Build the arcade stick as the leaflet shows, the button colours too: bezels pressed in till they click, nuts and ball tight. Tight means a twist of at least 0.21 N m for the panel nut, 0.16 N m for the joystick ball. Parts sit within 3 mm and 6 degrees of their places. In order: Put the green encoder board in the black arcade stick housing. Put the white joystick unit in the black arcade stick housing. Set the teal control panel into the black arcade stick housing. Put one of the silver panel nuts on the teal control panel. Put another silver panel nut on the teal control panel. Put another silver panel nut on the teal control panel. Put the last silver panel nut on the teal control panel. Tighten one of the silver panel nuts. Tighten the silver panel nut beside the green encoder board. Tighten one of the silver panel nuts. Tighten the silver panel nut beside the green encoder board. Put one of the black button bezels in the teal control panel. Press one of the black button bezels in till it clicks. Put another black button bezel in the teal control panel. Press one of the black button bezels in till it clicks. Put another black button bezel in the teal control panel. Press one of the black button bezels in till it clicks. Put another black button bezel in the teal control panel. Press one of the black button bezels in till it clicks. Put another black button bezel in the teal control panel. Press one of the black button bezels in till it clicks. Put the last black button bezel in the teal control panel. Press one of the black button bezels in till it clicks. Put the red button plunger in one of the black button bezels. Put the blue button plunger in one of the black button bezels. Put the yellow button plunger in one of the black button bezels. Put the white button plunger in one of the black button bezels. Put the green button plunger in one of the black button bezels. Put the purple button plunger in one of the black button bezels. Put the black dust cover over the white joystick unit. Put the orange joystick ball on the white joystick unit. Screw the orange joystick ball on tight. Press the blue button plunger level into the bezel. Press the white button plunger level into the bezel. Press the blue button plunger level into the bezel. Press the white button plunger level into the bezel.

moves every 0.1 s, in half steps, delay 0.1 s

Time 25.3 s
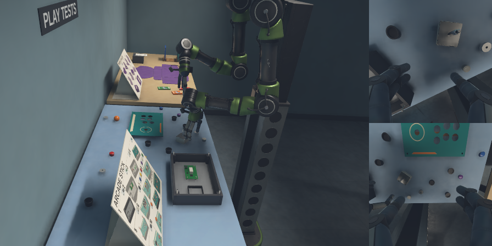C527 R500643633500600500483500599102t500440645i512559647m488559647e578615658 L517683579499600501553500585079t500549645i512452647m488452646e590615541

B523455500
B517466500
B509481500
hold
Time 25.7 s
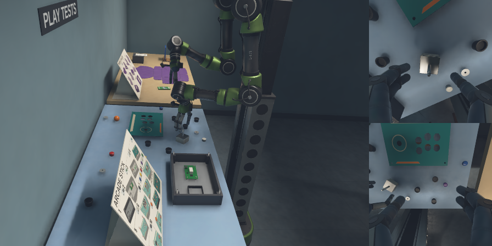C527 R489644650501600500483501599102t500440645i512559647m488559647e569615672 L507683595500600500553500585079t500549645i512452647m488452646e582614555

hold
hold
hold
hold
